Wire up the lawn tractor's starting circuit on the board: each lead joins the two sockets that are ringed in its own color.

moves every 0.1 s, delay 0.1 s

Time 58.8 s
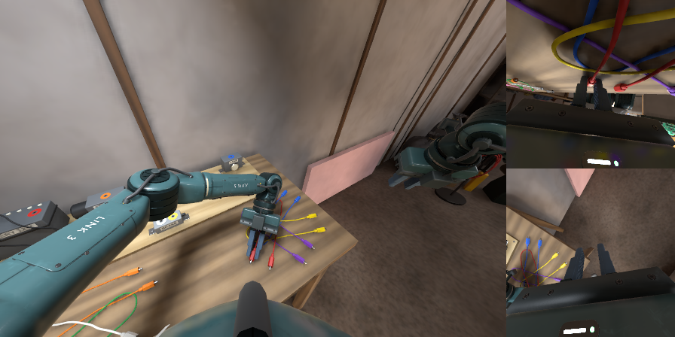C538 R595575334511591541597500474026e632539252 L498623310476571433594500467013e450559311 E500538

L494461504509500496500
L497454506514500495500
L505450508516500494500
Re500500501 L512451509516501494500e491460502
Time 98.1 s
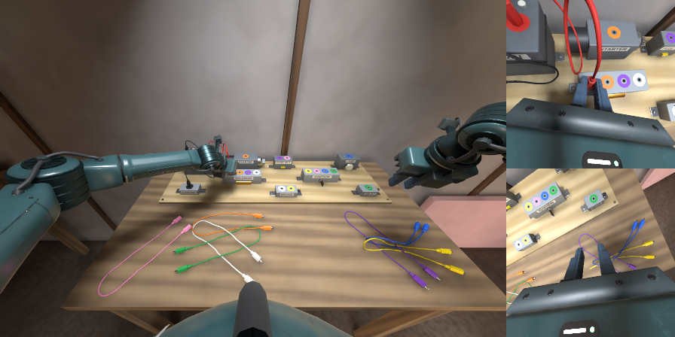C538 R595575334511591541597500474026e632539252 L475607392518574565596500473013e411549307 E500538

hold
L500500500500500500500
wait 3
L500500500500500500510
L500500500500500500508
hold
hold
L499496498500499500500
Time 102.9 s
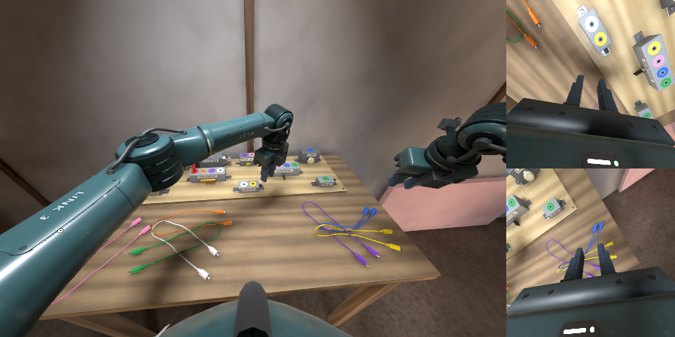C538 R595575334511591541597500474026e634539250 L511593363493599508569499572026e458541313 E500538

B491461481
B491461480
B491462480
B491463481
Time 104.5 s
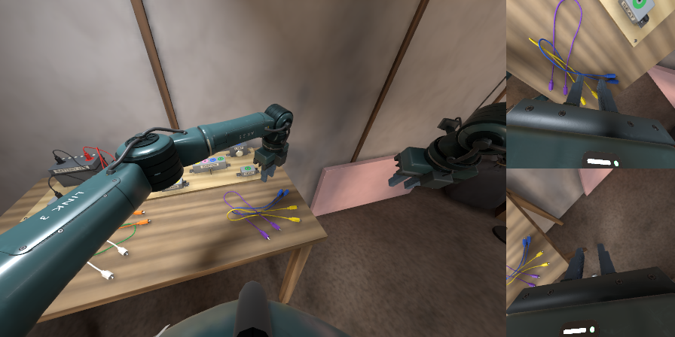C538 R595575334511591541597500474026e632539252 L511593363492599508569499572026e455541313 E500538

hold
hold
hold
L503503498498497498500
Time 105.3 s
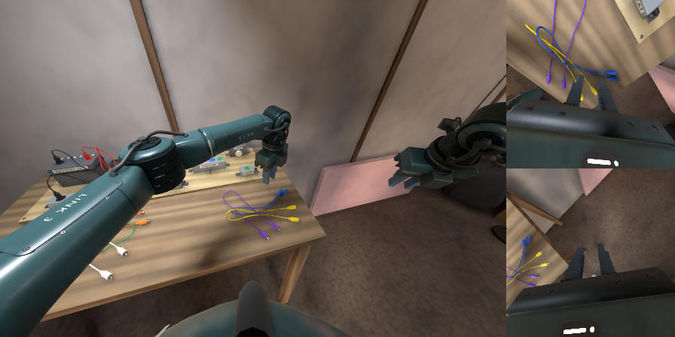C538 R595575334511591541597500474026e632539252 L513595361499600502562499578026e456543313 E500538

L513510492493486489500
L513510493493487489500
L512510493494487488500
L512510493495486488500
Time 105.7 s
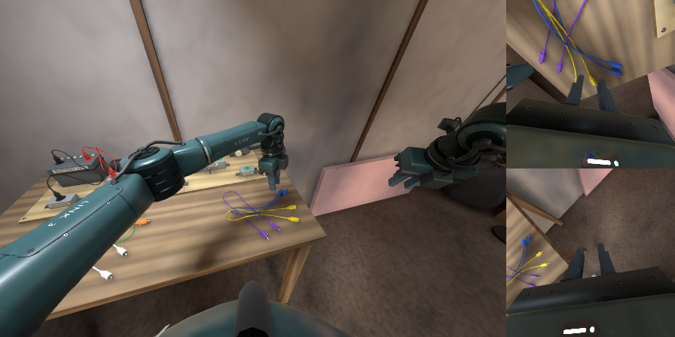C538 R595575334511591541597500474026e632539252 L518599358515599493546499589026e454548313 E500538

L512509493495486488500
L513508494496487487500
L513509495496487487500
L512510495497487487500
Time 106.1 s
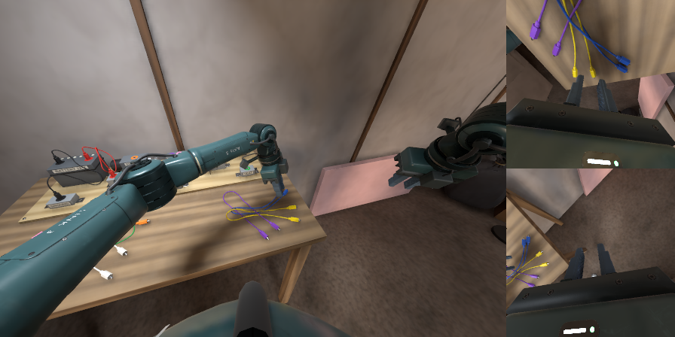C538 R595575334511591541597500474026e632539252 L523603356531595491529500596026e447555312 E500538

L512510496498487487500
L511511498499487487500
L510511499499487487500
L510511500499487487500
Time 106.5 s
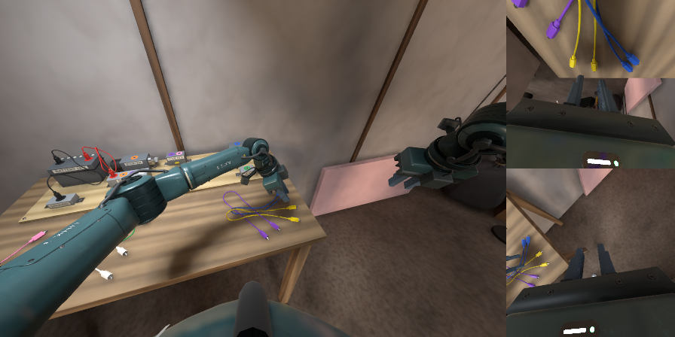C538 R595575334511591541597500474026e632539252 L529608354552585497507499600026e440564310 E500538

L509511501500487487500
L507510502501489489500
L505508502501491491500
L504508502501495495500
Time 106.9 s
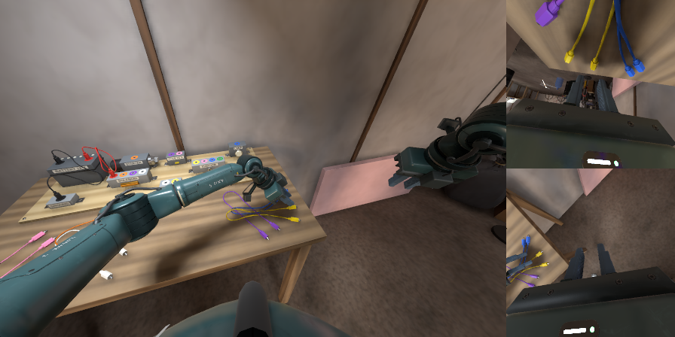C538 R595575334511591541597500474026e632539252 L532612354567574507489500599026e435573306 E500538

L504509501500498498500
L503508500
L502505500
hold
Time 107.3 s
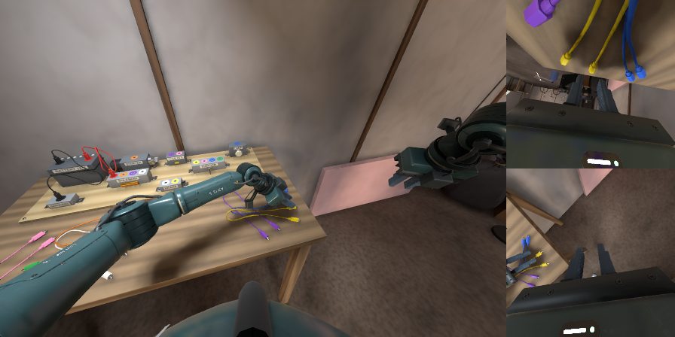C538 R595575334511591541597500474026e632539252 L534616355570571511484501599026e435576305 E500538

hold
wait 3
L501503500501500500500
L503506501
L504509501
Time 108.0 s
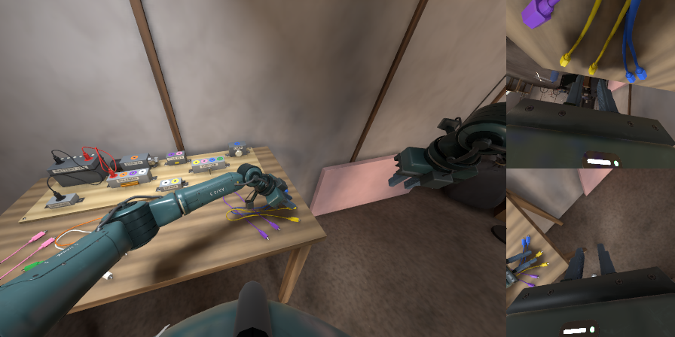C538 R595575334511591541597500474026e632539252 L534616355570571511484500599026e435576305 E500538

L503510501
L502511500
L501510500
L500508500
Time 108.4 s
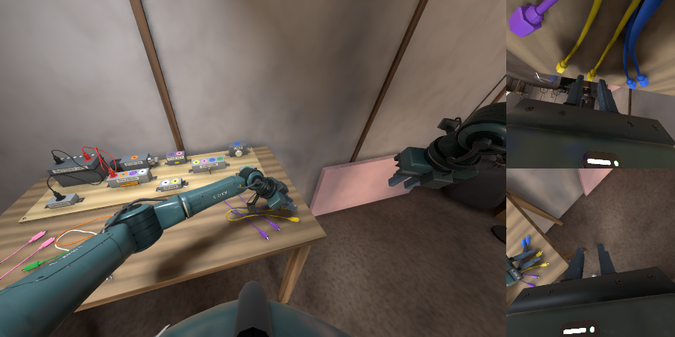C538 R595575334511591541597500474026e632539252 L536621355570571511484500599026e438578304 E500538

L500505500
L500503500
hold
L500501500500499500474
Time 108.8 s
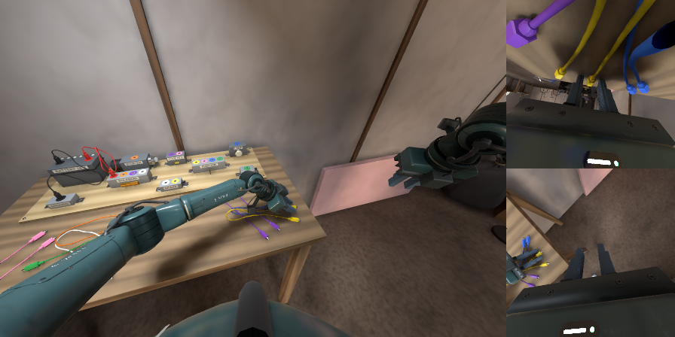C538 R595575334511591541597500474026e632539252 L536623356570571511484500599026e438578303 E500538

hold
L500501500500500500500
hold
hold
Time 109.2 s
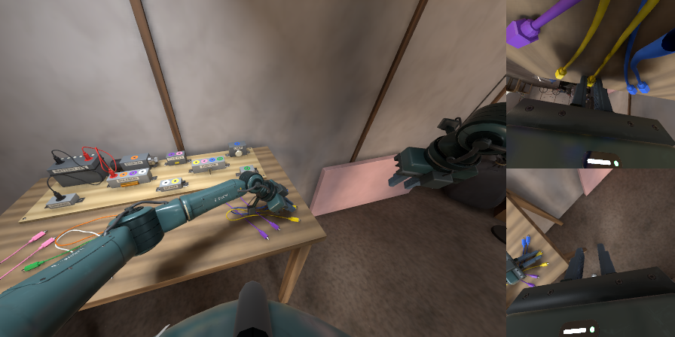C538 R595575334511591541597500474026e632539252 L536623355570571512484500599014e438579303 E500538

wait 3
L497490501500502502500
L494478502500504504500
L493469502499508507500
L492468500499513510500
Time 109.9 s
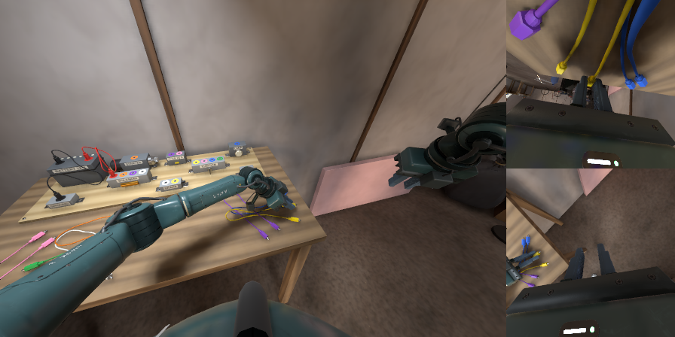C538 R595575334511591541597500474026e632539252 L534619356568572510486499599013e437576305 E500538

L492467498500515512500
L491467497500515512500
L491467495500515513500
L491466494501515513500
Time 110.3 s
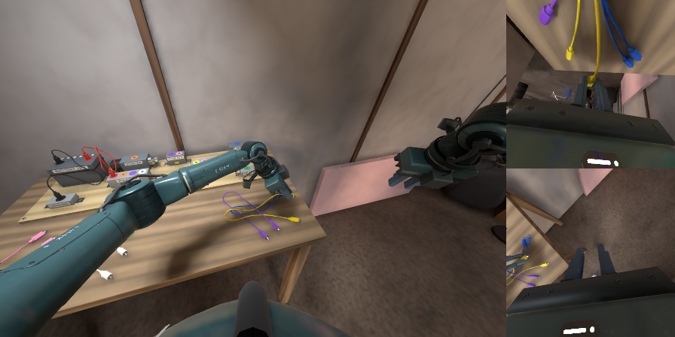C538 R595575334511591541597500474026e632539252 L531605355556583497507499600013e441564310 E500538

L492466493502514512500
L492467493503514512500
L491467494504515512500
L491466494504515512500
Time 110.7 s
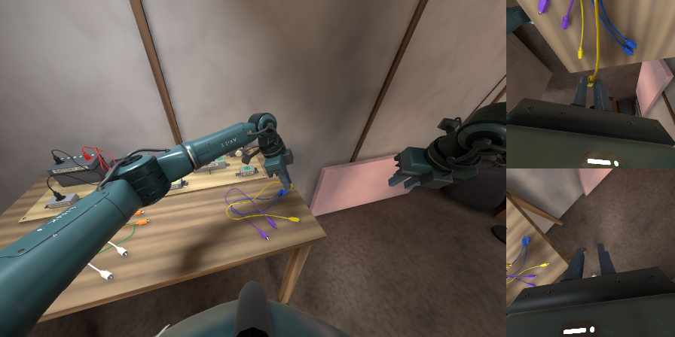C538 R595575334511591541597500474026e632539252 L527592353541591490525500597013e446551313 E500538

L491466495504514511500
L492467495505515511500
L491467495506515511500
L492466495507515511500
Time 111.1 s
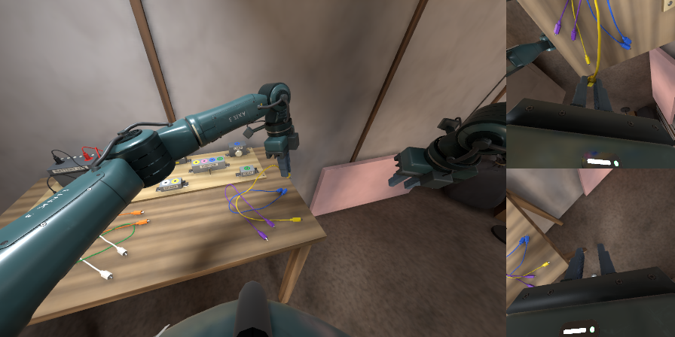C538 R595575334511591541597500474026e632539252 L523578350523597489546500589013e452538314 E500538

L492465496507514510500
L492466496507514510500
L492466497508514509500e505471494
L492465497509515509500e501464491
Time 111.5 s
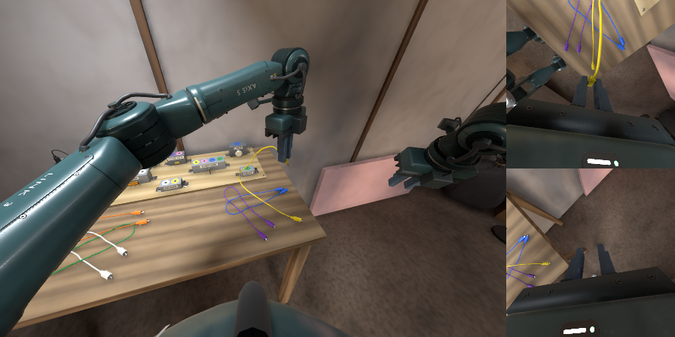C538 R595575334511591541597500474026e632539252 L519561348504600497566500575013e456527312 E500538

L492465497509515508500e499461489
L492465497509514508500e498463487
L493465497510514507500e497468488
L494464498511515507500e496470487
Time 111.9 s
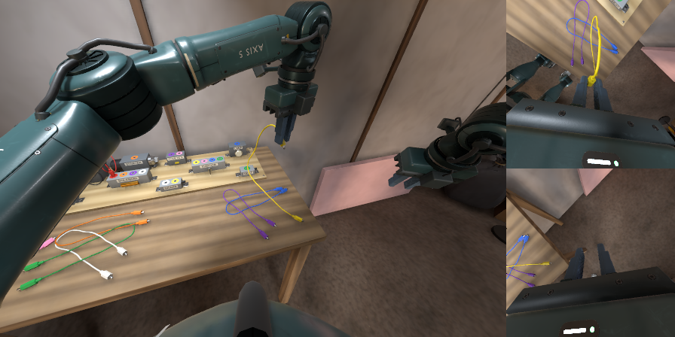C538 R595575334511591541597500474026e632539252 L516548347493599509579500561013e456511308 E500538

L493465498511515506500e494470486
L494464498511514506500
L494464498511514505500
L495464497511515504500
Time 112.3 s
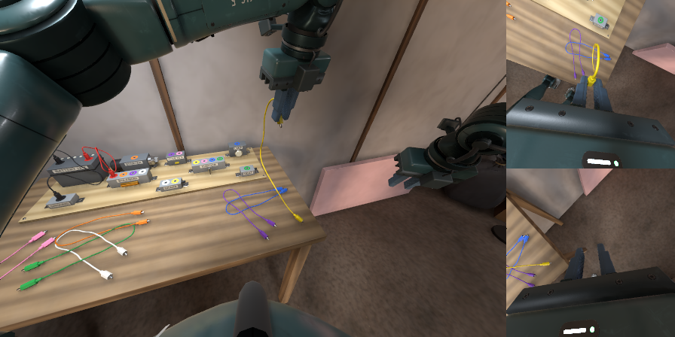C538 R595575334511591541597500474026e632539252 L514533345488596527590500543013e453499302 E500538

L495464498511515503500
L495464498512514503500
L496464498512514503500
L496464497512514502500
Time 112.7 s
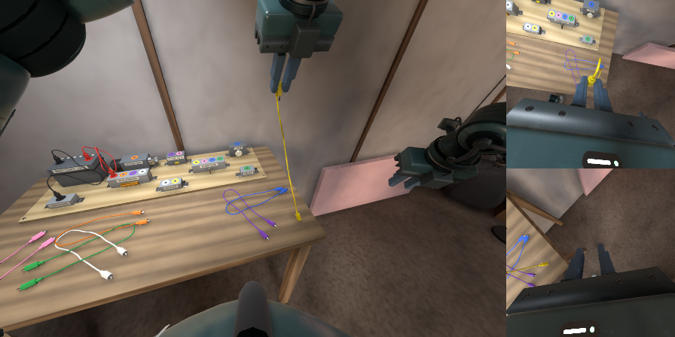C538 R595575334511591541597500474026e632539252 L511516344491588547598500520013e448491297 E500538

L497469497510512501500
L497476498508510500500
L499487500505506500500
hold
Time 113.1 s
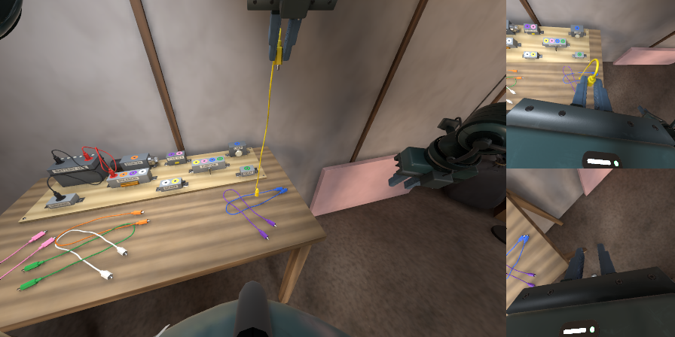C538 R595575334511591541597500474026e632539252 L510503343499580561600500502013e442486294 E500538

L501500500
hold
hold
hold
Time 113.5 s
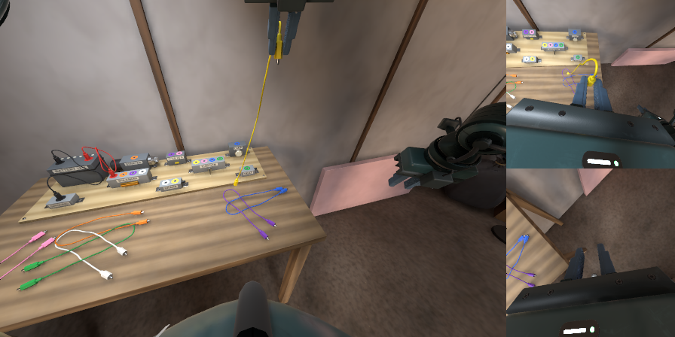C538 R595575334511591541597500474026e632539252 L510502343500578562600500500013e442486293 E500538

hold
hold
hold
hold
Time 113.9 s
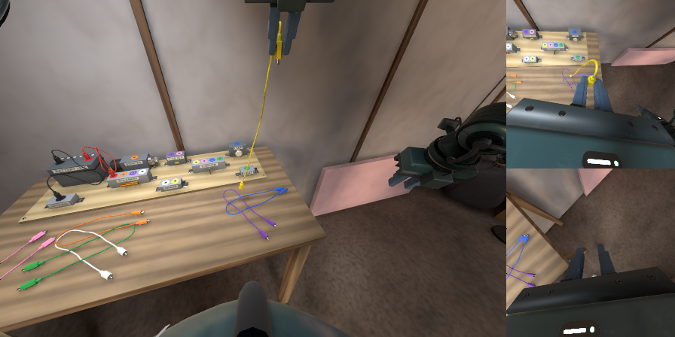C538 R595575334511591541597500474026e632539252 L510502343500578562600500500013e442486293 E500538

hold
hold
hold
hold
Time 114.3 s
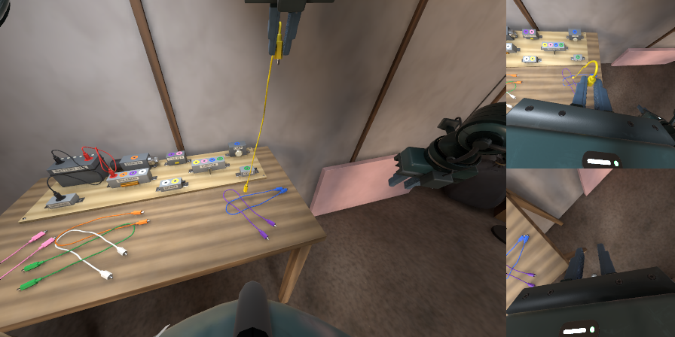C538 R595575334511591541597500474026e632539252 L510502343500578562600500500013e442486293 E500538

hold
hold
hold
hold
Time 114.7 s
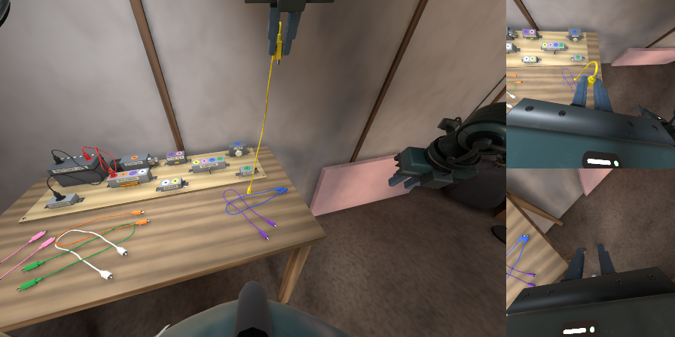C538 R595575334511591541597500474026e632539252 L510502343500578562600500500013e442486293 E500538

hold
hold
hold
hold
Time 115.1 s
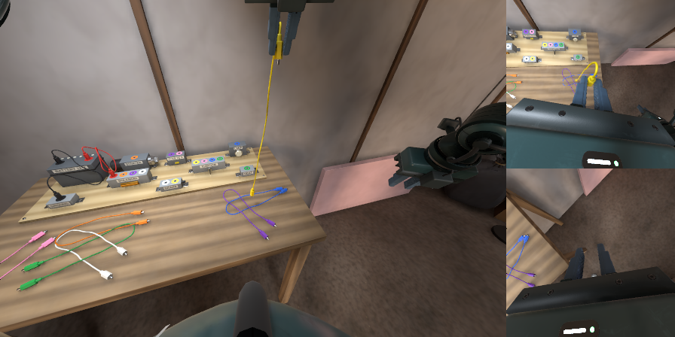C538 R595575334511591541597500474026e632539252 L510502343500578562600500500013e442486293 E500538

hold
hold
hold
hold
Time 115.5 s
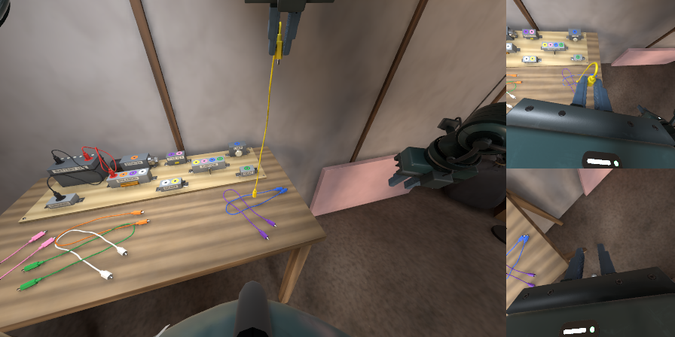C538 R595575334511591541597500474026e632539252 L510502343500578562600500500013e442486293 E500538

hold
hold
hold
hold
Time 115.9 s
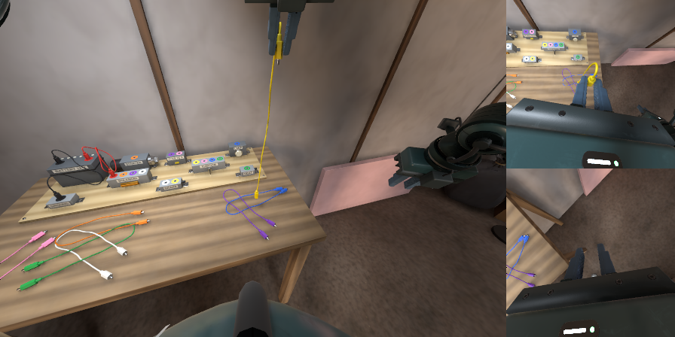C538 R595575334511591541597500474026e632539252 L510502343500578562600500500013e442486293 E500538

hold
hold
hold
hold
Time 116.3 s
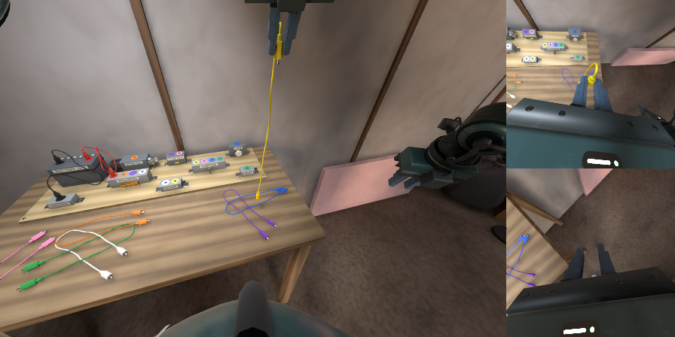C538 R595575334511591541597500474026e632539252 L510502343500578562600500500013e442486293 E500538

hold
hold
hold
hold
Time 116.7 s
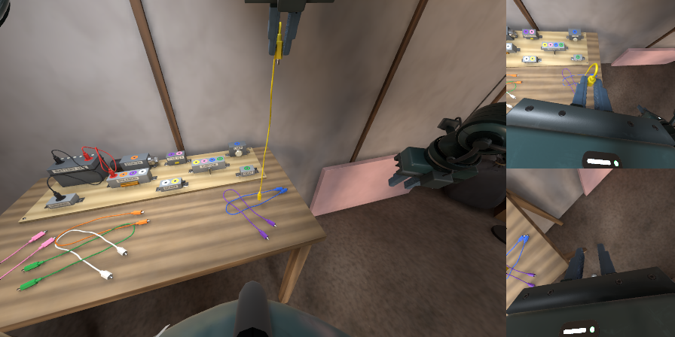C538 R595575334511591541597500474026e632539252 L510502343500578562600500500013e442486293 E500538

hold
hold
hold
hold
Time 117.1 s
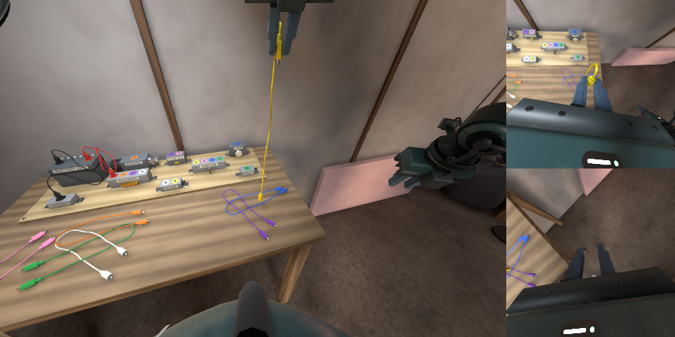C538 R595575334511591541597500474026e632539252 L510502343500578562600500500013e442486293 E500538

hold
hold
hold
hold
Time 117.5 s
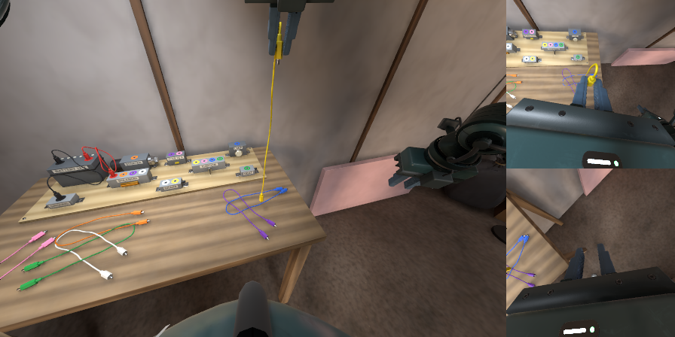C538 R595575334511591541597500474026e632539252 L510502343500578562600500500013e442486293 E500538

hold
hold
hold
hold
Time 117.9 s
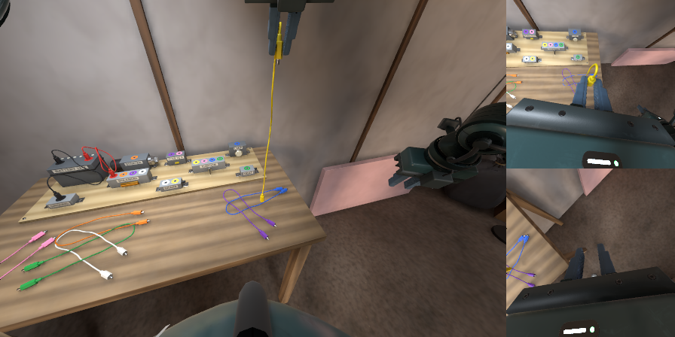C538 R595575334511591541597500474026e632539252 L510502343500578562600500500013e442486293 E500538

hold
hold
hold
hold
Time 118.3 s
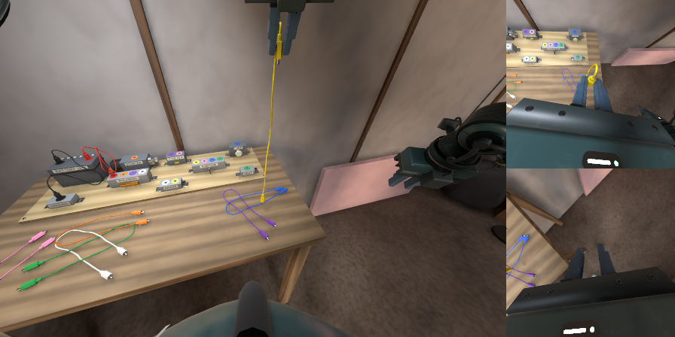C538 R595575334511591541597500474026e632539252 L510502343500578562600500500013e442486293 E500538

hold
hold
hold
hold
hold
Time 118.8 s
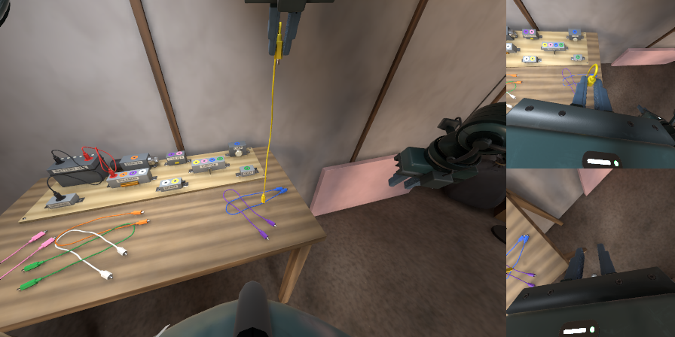C538 R595575334511591541597500474026e632539252 L510502343500578562600500500013e442486293 E500538

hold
L486503498500499500500
L471506496500498500500
L456508494500496500500
L448509492500495500500
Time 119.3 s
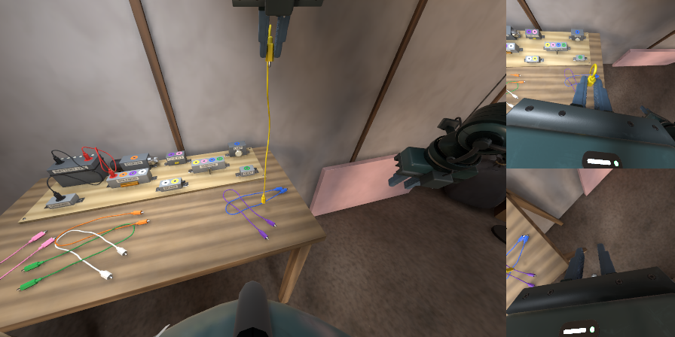C538 R595575334511591541597500474026e632539252 L504503342499578562600500501013e435486293 E500538

L445510492500495500500
L444510492500496500500
L444511492501496500500e451511485
L444510491501495500500
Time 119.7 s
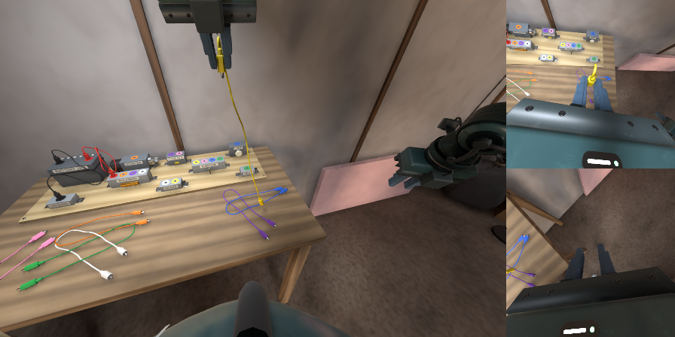C538 R595575334511591541597500474026e632539252 L481507339495578563600500508013e415490291 E500538

L445510491500495501500
L445510492500495501500
L445512492500495501500
L445514493501495500500
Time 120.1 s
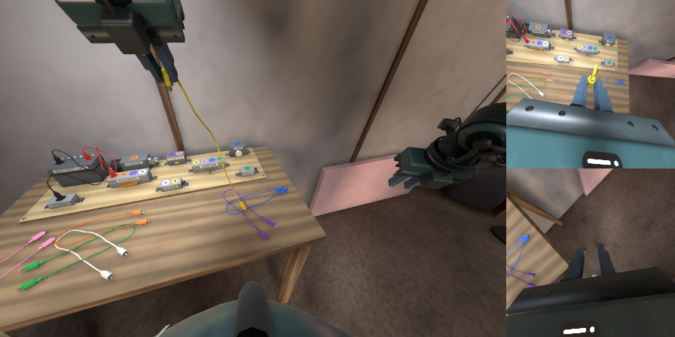C538 R595575334511591541597500474026e632539252 L458512335491577564599500514013e395497283 E500538

L450523495501496500500
L457532499501495500500e470528477
L470543504500495501500e478526484
L481550508500495501500e485524491
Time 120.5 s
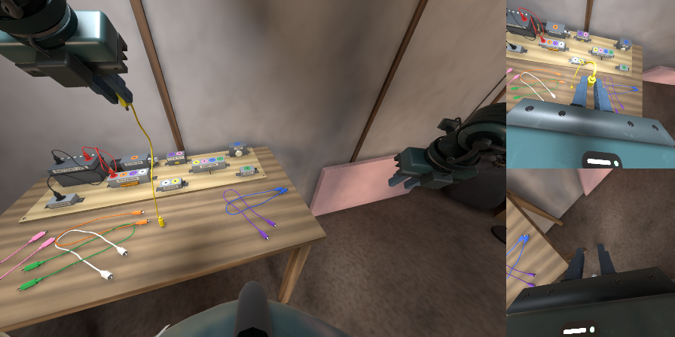C538 R595575334511591541597500474026e632539252 L436522333487576564598500521013e380509273 E500538

L491553513501496501500e492522500
L497552517501496500500e497518506
L500549524501496500500e503514513
L499545532501495500500e507512518
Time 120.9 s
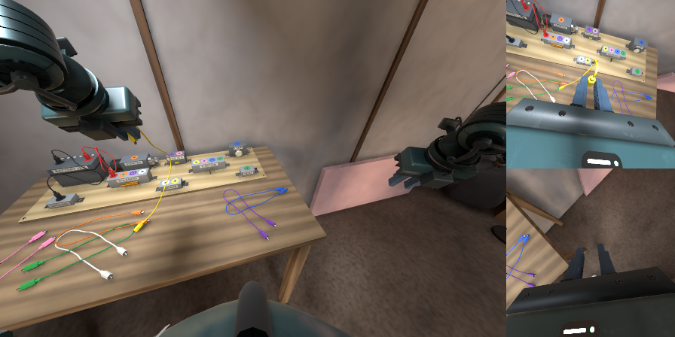C538 R595575334511591541597500474026e632539252 L431543339482575564596500528013e376518272 E500538

L498539540501495500500
L498532545501496500500
L498527549501496501500
L498523551501496501500
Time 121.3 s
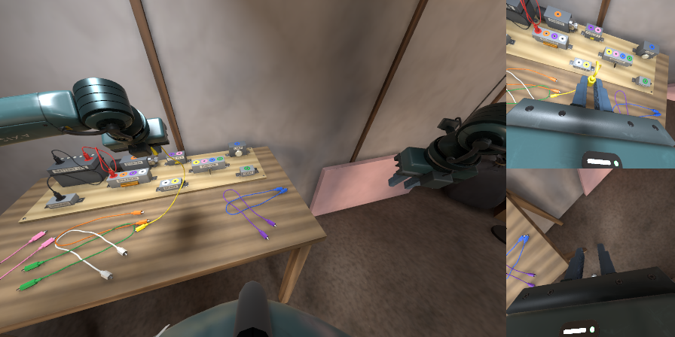C538 R595575334511591541597500474026e632539252 L431560355477574563594500534013e380523281 E500538

L498521553502496500500
L498520553502496500500
L497520553502495500500e528506527
L498520553502495501500
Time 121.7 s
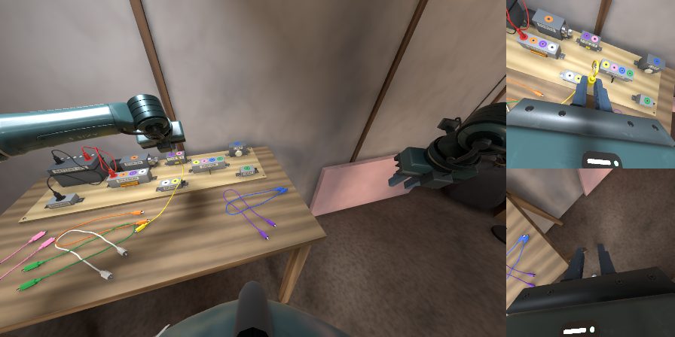C538 R595575334511591541597500474026e632539252 L430570377473573562592500540013e389527292 E500538

L498521552501496501500
L500524549501496500500
L504532541502496500500
L508539531502496500500
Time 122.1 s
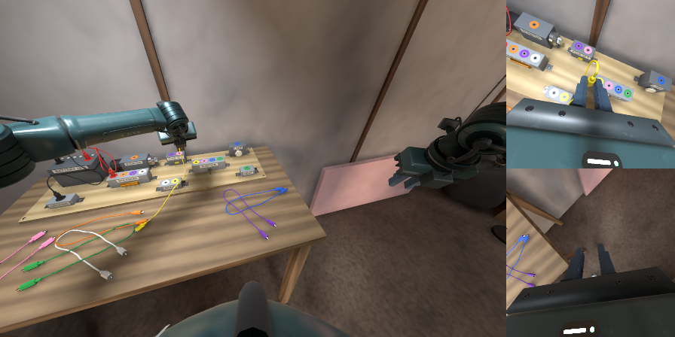C538 R595575334511591541597500474026e632539252 L429580398468573561589501546013e404532304 E500538

L510538520501497500500
L510532511
L508523505
L506516502
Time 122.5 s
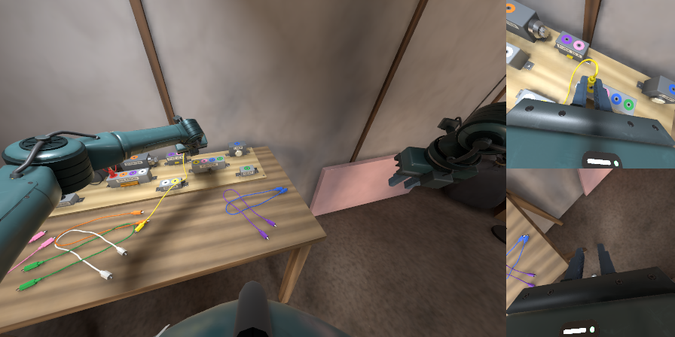C538 R595575334511591541597500474026e632539252 L432596408465572560587500550013e417541310 E500538

L504510501
L501505501
hold
hold
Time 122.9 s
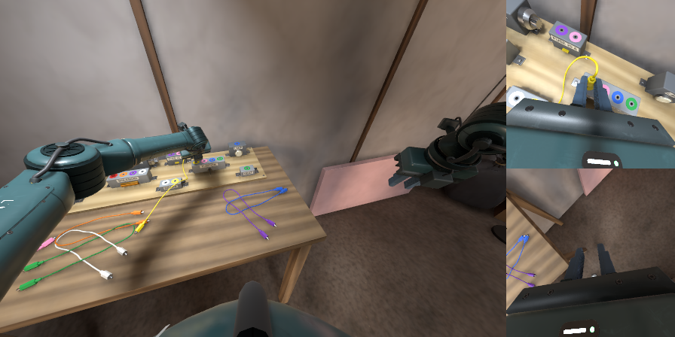C538 R595575334511591541597500474026e632539252 L434601408465572560587500550013e419544311 E500538

L501500500
hold
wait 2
L500501501
L500503502
